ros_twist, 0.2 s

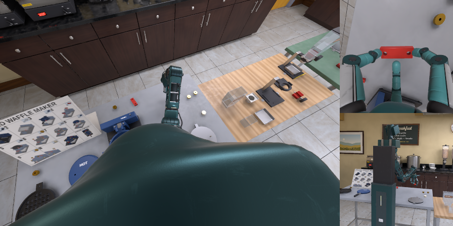R 554 -157 104, 1 -1 -100, -99 -16 -1, 46, tips 0 -46 152, 42 24 152, 1 0 138. Base. Camera 89 -18 756, 41 -13 -90, -30 -95 0

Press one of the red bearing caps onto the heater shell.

twist: {linear: {x: -0.100, y: 0.200, z: 0.064}, angular: {x: 0.02, y: -0.02, z: 0.55}}
gripper: {position: 0.032}
thumb: {thumb_x: 0.000, thumb_y: 0.000, thumb_z: 0.000}
index: {index_x: 0.000, index_y: 0.000, index_z: 0.000}
middle: {middle_x: 0.000, middle_y: 0.000, middle_z: 0.000}
cmd_vel: {linear: {x: 0.000, y: 0.000}, angular: {z: 0.00}}
